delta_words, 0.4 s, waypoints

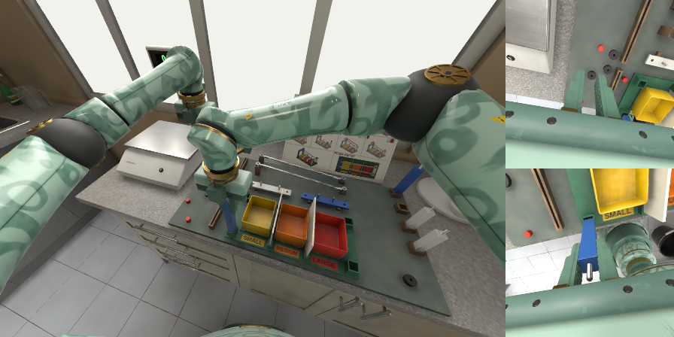R -60 362 236, 0 100 -1, 95 0 -31, 19. L -167 319 477, 0 100 0, 95 0 -30, 16. Base. Camera 531, 0 70 72, 100 0 0

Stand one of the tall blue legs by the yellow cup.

R left 1 down 10 away 1 tipaway 0 close 19 L right 0 B500500500
